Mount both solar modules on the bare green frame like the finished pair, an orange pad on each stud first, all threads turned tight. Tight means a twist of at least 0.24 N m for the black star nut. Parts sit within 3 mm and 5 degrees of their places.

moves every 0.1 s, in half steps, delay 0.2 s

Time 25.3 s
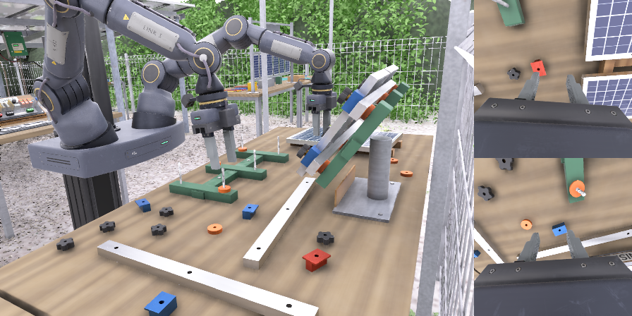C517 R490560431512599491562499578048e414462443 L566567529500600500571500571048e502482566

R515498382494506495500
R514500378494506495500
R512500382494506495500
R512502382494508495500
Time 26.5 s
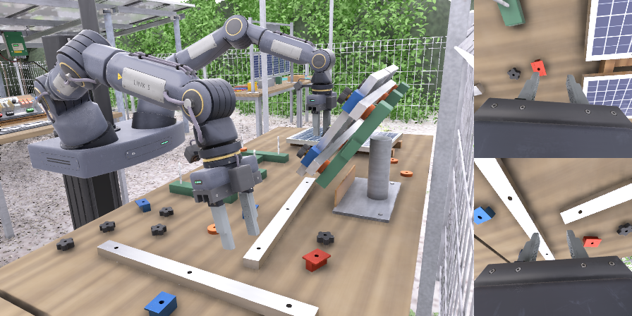C517 R498574373518597482571500571048e425498428 L566567528500600500571500571048e502482566

hold
R497498503
hold
B500505497
B501513492
B503522485
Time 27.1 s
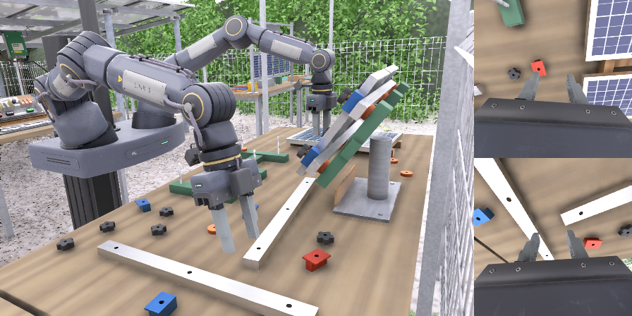C517 R498575373518597482571500571048e425499428 L566567528500600500571500571048e502482566

B504530480
B505539474
B506546470
B507553465
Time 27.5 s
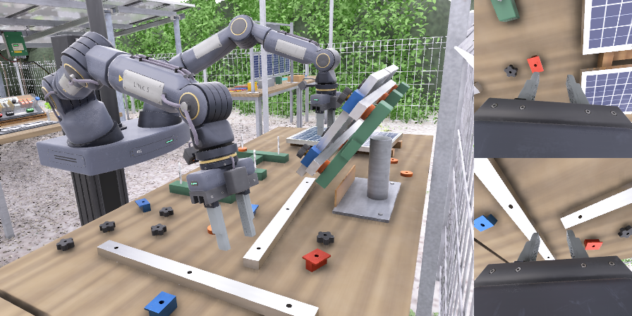C517 R496575376517597481574500568048e425499434 L571567528500600500574500568048e508482568

B508558462
B508562458
B509565456
B510566455
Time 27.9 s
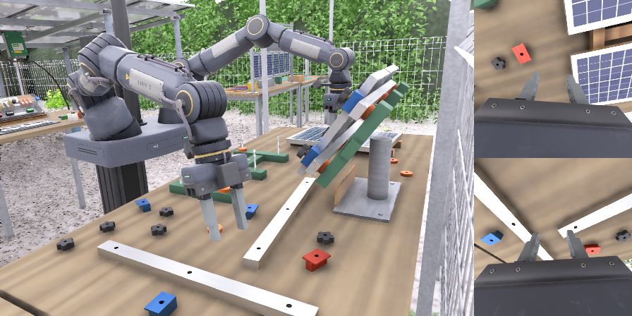C517 R492575383515597480580500560048e428499448 L582567527500600500580500560048e524482573

B510566456
B509567456
B509567456
B509564457
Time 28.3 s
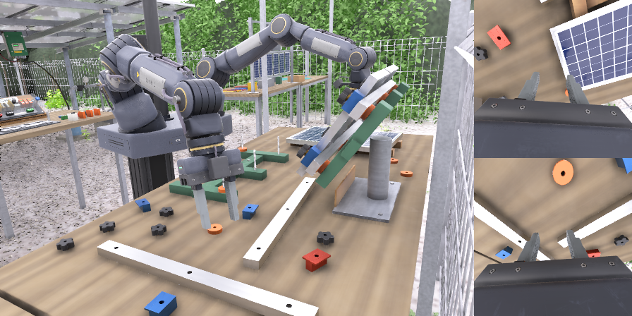C517 R488575392512597478587500549048e433499466 L595567524500600500587500549048e546482577

R500498503 B508559461
L497498500 B507552465
B506547468
B505540473
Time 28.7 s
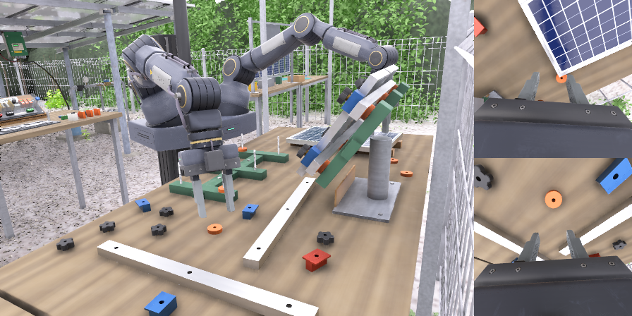C517 R486575404509597476593500536048e441499483 L611567519500600500593500536048e566482578

B504532479
B503524484
B501515490
hold
